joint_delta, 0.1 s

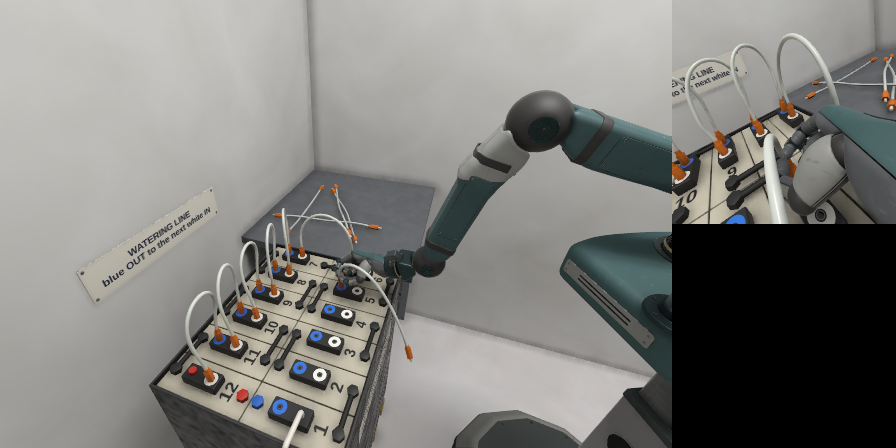R joints -67 66 99 -52 71, 293 630 912, -26 83 -49, 95 30 1, 0, tips 19 39 104, 19 56 107, 6 45 63. Torso joints 744. Base. Camera -321 678 1479, 84 -7 -54, -8 -100 -1

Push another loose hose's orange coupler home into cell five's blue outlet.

R500504495502501500t503524483i505476482m500500500 B500500500
